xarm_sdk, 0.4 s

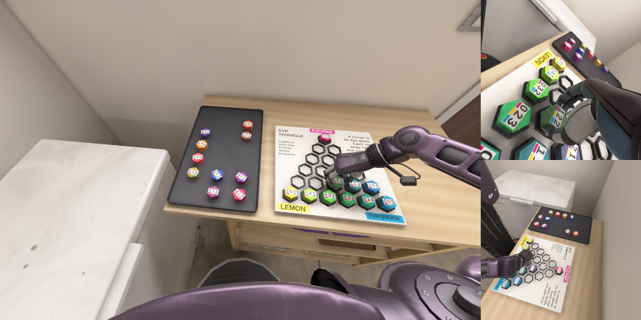R 365 -325 895, 0 0 -100, 19 98 0, 31, tips 13 17 104, 20 60 105, 5 61 105, -8 35 47, -18 35 43. Base. Camera 122 -9 1386, 57 -4 -82, -8 -100 0
arm.set_servo_cartesian([365.3, -325.3, 895.0, -179.8, -0.2, 169.0])
arm.set_gripper_position(324)
arm.move_thumb(12.8, 17.2, 104.4)
arm.move_index(20.1, 60.5, 105.3)
arm.move_middle(5.3, 60.6, 105.2)
arm.move_ring(-8.1, 35.1, 47.0)
arm.move_little(-18.5, 35.4, 42.6)
base.move(0.0, 0.0, 0.0)

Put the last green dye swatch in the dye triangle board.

arm.set_servo_cartesian([366.1, -325.3, 883.3, -179.9, 0.3, 169.0])
arm.set_gripper_position(165)
arm.move_thumb(13.8, 31.3, 101.4)
arm.move_index(19.3, 53.5, 104.1)
arm.move_middle(5.0, 53.5, 103.3)
arm.move_ring(-8.1, 35.3, 46.8)
arm.move_little(-18.2, 35.5, 42.6)
